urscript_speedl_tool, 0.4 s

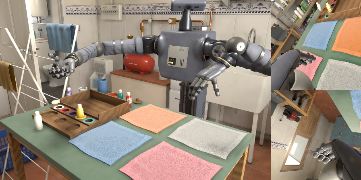R -341 186 917, -25 -57 -78, 16 77 -62, 52, tips 15 13 125, 21 80 125, 3 81 126, -12 81 122, -28 83 110. L 279 315 884, 0 100 0, 98 0 17, 96, tips 15 12 123, 21 -106 124, 4 -106 125, -13 -107 122, -28 -104 102. Base. Camera 507, 0 32 95, 100 1 0

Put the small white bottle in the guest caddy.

speedl(in_tool([0.320, -0.028, 0.038, 0.54, 2.00, 1.19]), a=5) # right
rq_move(117) # right
set_thumb([0.000, 0.000, 0.000]) # right
set_index([0.000, 0.000, 0.000]) # right
set_middle([0.000, 0.000, 0.000]) # right
set_ring([0.000, 0.000, 0.000]) # right
set_little([0.000, 0.000, 0.000]) # right
speedl(in_tool([0.000, 0.000, 0.000, 0.00, 0.00, 0.00]), a=5) # left
rq_move(0) # left
set_thumb([0.000, 0.000, 0.000]) # left
set_index([0.000, 0.000, 0.000]) # left
set_middle([0.000, 0.000, 0.000]) # left
set_ring([0.000, 0.000, 0.000]) # left
set_little([0.000, 0.000, 0.000]) # left
set_base([0.000, 0.000, 0.000])
